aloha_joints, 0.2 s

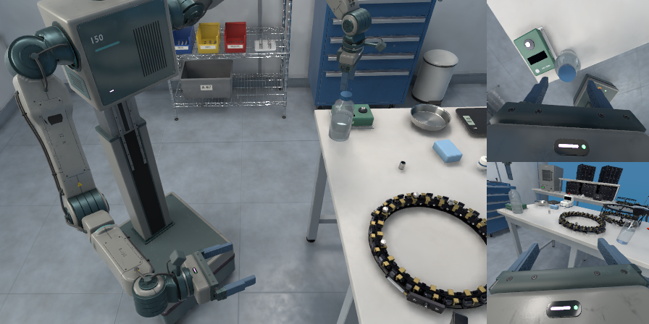R joints 28 10 71 -92 77 -90, 702 -139 163, 31 94 -14, 94 -28 19, 110. L joints -31 117 97 112 -55 -156, 496 590 245, 2 2 -100, 28 -96 -1, 72. Torso joints 851. Camera 1066 -444 933, -54 49 -68, 70 71 -3
[-0.546, 2.047, 1.689, 1.947, -0.951, -2.714, 0.65, 0.490, 0.178, 1.244, -1.598, 1.342, -1.564, 1.00, 0.851]

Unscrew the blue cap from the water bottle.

[-0.546, 2.047, 1.688, 1.951, -0.952, -2.717, 0.65, 0.527, 0.049, 1.162, -1.665, 1.218, -1.549, 1.00, 0.851]
